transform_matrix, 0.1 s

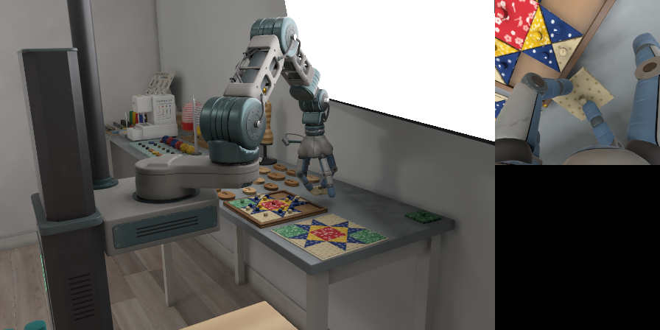R 573 96 65, 4 -1 -100, 98 -21 4, 27, tips 0 -22 158, 101 0 154, 0 24 157, -103 0 153. Base. Camera -244 -963 465, 46 85 -24, 87 -48 -3
matrix: 0.215 0.976 0.043 0.573 0.977 -0.215 -0.007 0.096 0.003 0.043 -0.999 0.065; gripper: 0.027; thumb: 0.000 -0.022 0.158; index: 0.101 0.000 0.154; middle: 0.000 0.024 0.157; ring: -0.103 0.000 0.153
base: 0.000 0.000 0.000

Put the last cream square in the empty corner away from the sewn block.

matrix: 0.628 0.778 0.035 0.548 0.778 -0.627 -0.025 0.140 0.003 0.043 -0.999 0.066; gripper: 0.012; thumb: 0.000 -0.001 0.147; index: 0.098 0.000 0.156; middle: 0.000 -0.006 0.141; ring: -0.098 0.000 0.155
base: 0.000 0.000 0.001
